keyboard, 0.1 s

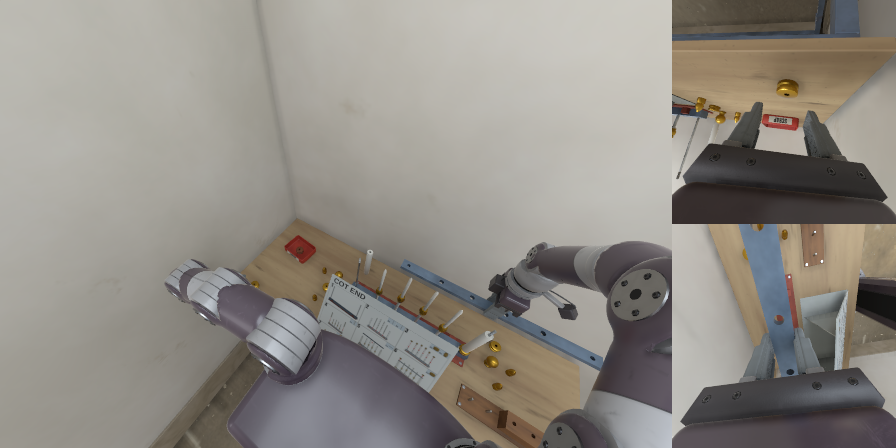R 416 613 237, 0 100 -1, -55 -1 -83, 30. L -380 908 455, 53 70 48, -67 0 75, 58. Base. Camera 974, 0 76 65, 100 0 0

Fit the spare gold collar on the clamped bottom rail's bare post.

R> x30 L> d3 f8 w4
